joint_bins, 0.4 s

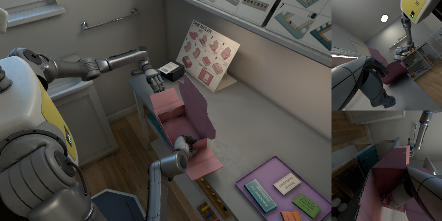R joints 11 36 -50 116 2 -37 -30, 562 -110 825, 78 -8 -63, 11 99 0, 0, tips 17 40 133, 24 53 135, 6 53 134, -11 52 131. L joints 33 41 -16 56 126 -95 -94, 597 292 862, -4 -69 -72, 4 72 -69, 64, tips 12 -10 134, 25 -91 135, 6 -91 135, -12 -91 131. Torso joints 772. Base. Camera 212 -545 1637, 32 63 -71, 86 -51 -7

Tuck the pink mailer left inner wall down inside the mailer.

128 128 128 129 128 127 128 0 128 128 128 128 128 128 128 128 128 128 128 128 132 120 120 140 134 135 135 158 128 128 128 128 128 128 128 128 128 128 128 128 128 128 128 128
